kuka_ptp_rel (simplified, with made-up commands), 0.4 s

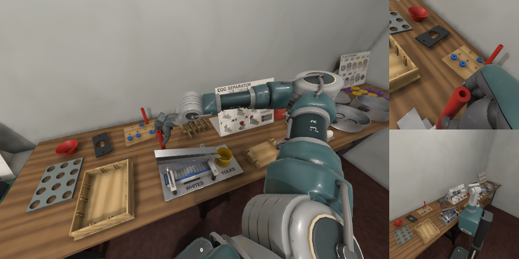R joints 113 68 -119 124 -105 41 -125, 485 -139 209, -7 31 -95, 97 24 1, 5, tips 16 32 124, 16 60 125, 6 45 62, -10 43 56, -22 42 51. Torso joints 742. Base. Head -35 45. Camera 119 -52 626, 58 -40 -71, -57 -82 0

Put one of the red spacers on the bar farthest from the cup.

PTP_REL {A1 -4.02, A2 -0.33, A3 -0.83, A4 -0.44, A5 -5.46, A6 -2.79, A7 2.52}
GRIP(0.0)
